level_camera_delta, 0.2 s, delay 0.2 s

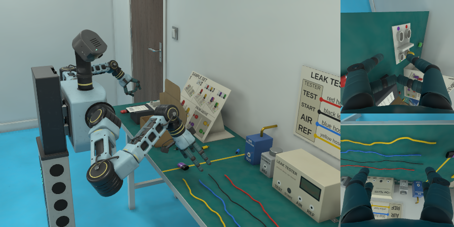R 101 663 1252, 50 86 12, -38 9 92, 112, tips 19 -66 131, 19 66 131, -19 66 131, -19 -66 131. L -204 717 2240, 67 73 11, 71 -68 21, 46, tips 18 26 132, 19 -36 132, -19 -7 108, -19 7 108. Base. Camera 831, 0 36 93, 100 -1 0

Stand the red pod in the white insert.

R500500500500500500500t500500500i500500500m500500500r500500500 L445507472547556523499t500500500i500500501m500502499r500498499 B500500500
